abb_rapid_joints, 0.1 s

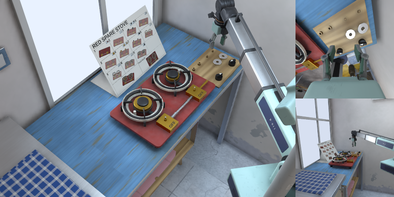R joints -6 101 170 170 0 -101 -13, 829 85 150, -1 1 -100, 32 -95 -1, 56. Torso joints 536. Base. Camera -433 630 1241, 65 -9 -75, -14 -99 0
MoveAbsJ [-6.1,100.9,170.0,170.0,0.4,-101.3,-12.5], vmax, fine, tool0;
g_MoveTo 56.2;
Set_torso [536.2];
Set_base [0.0,0.0,0.0];

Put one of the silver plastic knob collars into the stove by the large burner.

MoveAbsJ [-2.6,98.9,181.1,181.1,0.1,-98.8,0.6], vmax, fine, tool0;
g_MoveTo 58.2;
Set_base [-0.2,0.1,0.0];
